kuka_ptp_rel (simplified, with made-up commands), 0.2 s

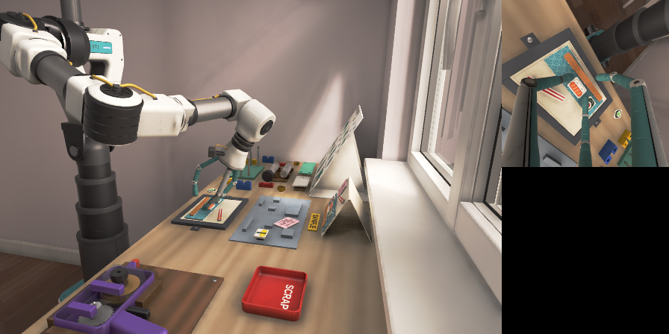R joints 69 18 -84 96 100 -100 -44, 390 27 35, -55 -3 -83, -47 84 28, 52, tips 0 -33 200, 27 16 200, -28 16 200. Torso joints 332. Base. Camera 871 -794 395, -36 89 -27, 93 38 -1

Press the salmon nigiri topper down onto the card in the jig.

PTP_REL {A1 0.03, A2 -0.01, A3 0.04, A4 0.10, A5 0.05, A6 -0.02, A7 0.12}
GRIP(53.3)
